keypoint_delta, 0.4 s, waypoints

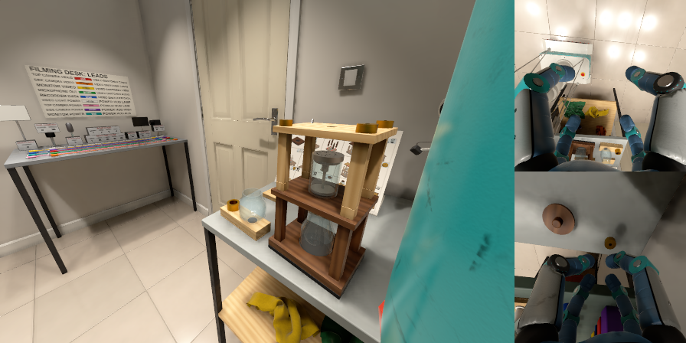R 576 205 461, 17 98 -9, 95 -14 27, 22, tips 0 -18 123, 17 0 123, 0 18 123, -18 0 123. L -382 -49 -189, 0 100 1, -98 0 -18, 77, tips 0 45 123, 45 0 123, 0 -46 123, -46 0 123. Base. Head -50 20. Camera 335, 0 34 94, 100 0 0

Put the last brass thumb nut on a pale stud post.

R532535510496501499505500501t500500500i500500500m500500500r499500501 L499500500496501499505501501t500501500i500500500m500499500r500500500 B499500500
